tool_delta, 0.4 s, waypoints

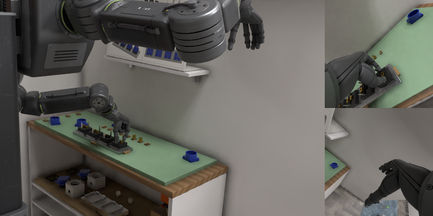R 214 95 1028, 0 100 0, 68 0 73, 81, tips 13 -10 103, 18 89 104, 3 90 105, -11 90 102, -24 88 86. L -123 487 1331, 0 100 2, -66 2 -75, 10, tips 12 -24 104, 13 -55 105, 5 -37 61, -8 -34 55, -18 -34 48. Base. Camera 550, 2 26 97, 100 -6 0

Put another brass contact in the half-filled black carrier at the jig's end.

R500500500 L499493475t500500500i500500500m500500501r500500501l501501502 B500500500
